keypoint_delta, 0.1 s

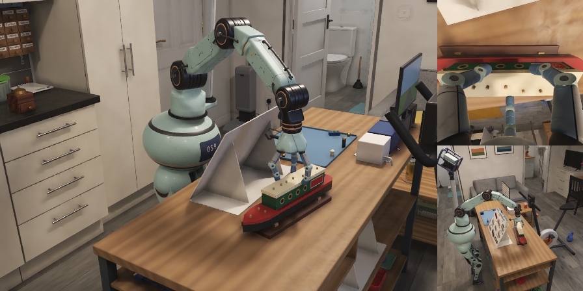R 213 604 1268, 3 100 -1, 97 -3 25, 75, tips 0 -44 146, 39 23 146, -41 23 148. Base. Camera 719, -1 37 93, 100 2 0

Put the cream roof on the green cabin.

R500501500504500502496500499t500499500i501500500m501500500
